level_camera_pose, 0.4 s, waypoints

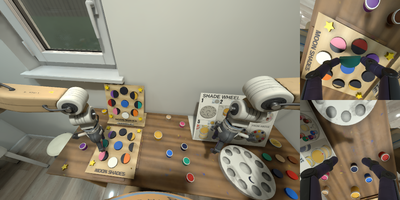R 302 476 204, 0 100 0, -50 0 -87, 52, tips 0 -35 146, 0 34 147. L -250 537 231, -1 100 0, -38 0 93, 44, tips 0 31 146, 0 -29 146. Base. Camera 622, 0 69 72, 100 0 0
R576619301500600500450500413052t500500500i500500500 L437634308499600500462500593044t500500500i500500500 B500500500

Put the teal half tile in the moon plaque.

R576619301500600500450500413053 L467635308500600500498500600029t500492498i500512497
